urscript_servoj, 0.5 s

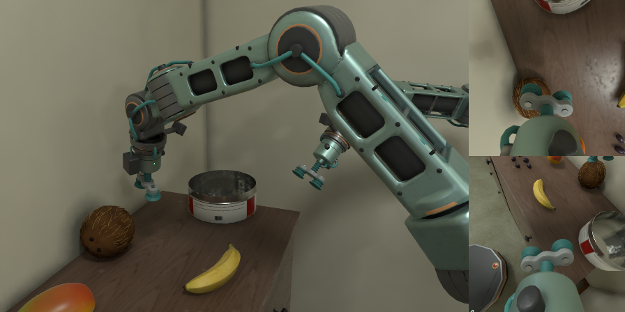R joints 106 1 92 80 46 -22 63, 493 220 935, -8 73 -68, 85 41 33, 40. L joints 148 23 -25 78 -4 -50 73, 583 564 941, 25 3 -97, -94 -23 -25, 40. Torso joints 487. Camera -158 715 1270, 85 -41 -33, -43 -90 0
servoj([1.8422, 0.0102, 1.6140, 1.4014, 0.8049, -0.3926, 1.0945]) # right
rq_move(0) # right
servoj([2.5802, 0.3997, -0.4385, 1.3600, -0.0657, -0.8770, 1.2706]) # left
rq_move(0) # left
set_torso([0.487])

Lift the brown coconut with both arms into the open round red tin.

servoj([1.5748, -0.0941, 1.7256, 1.3739, 0.5678, 0.0888, 1.3872]) # right
servoj([2.4990, 0.5557, -0.5162, 1.1586, 0.0044, -0.9031, 1.3092]) # left
